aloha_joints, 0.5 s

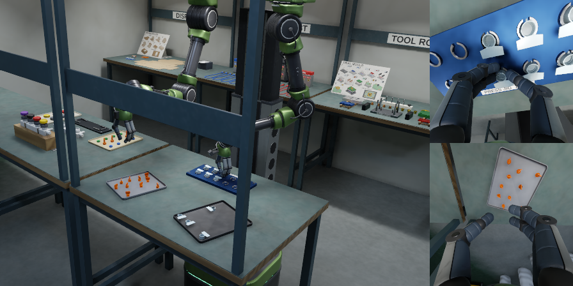R joints -4 16 93 -41 -104 -104, 563 -260 1048, 0 0 -100, -10 100 0, 26, tips 0 -22 145, 12 21 147, -12 21 147. L joints -37 -25 104 37 -72 94, 223 45 856, 3 5 -100, -39 -92 -6, 12, tips 0 16 145, 12 -11 146, -12 -15 147. Torso joints 800. Base. Camera 1707 1077 1727, -75 -55 -37, -60 80 4
[-0.646, -0.442, 1.816, 0.652, -1.257, 1.642, 0.09, 0.000, 0.016, 0.145, 0.012, -0.011, 0.146, -0.012, -0.015, 0.147, -0.065, 0.284, 1.632, -0.722, -1.814, -1.824, 0.20, 0.000, -0.022, 0.145, 0.012, 0.021, 0.147, -0.012, 0.021, 0.147, 0.800, 0.000, 0.000, 0.000]

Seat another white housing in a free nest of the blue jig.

[-0.647, -0.442, 1.815, 0.652, -1.255, 1.641, 0.12, 0.000, 0.018, 0.145, 0.012, -0.014, 0.146, -0.012, -0.018, 0.147, -0.065, 0.285, 1.631, -0.722, -1.814, -1.824, 0.21, 0.000, -0.022, 0.145, 0.012, 0.021, 0.147, -0.012, 0.021, 0.147, 0.800, 0.000, 0.000, 0.000]
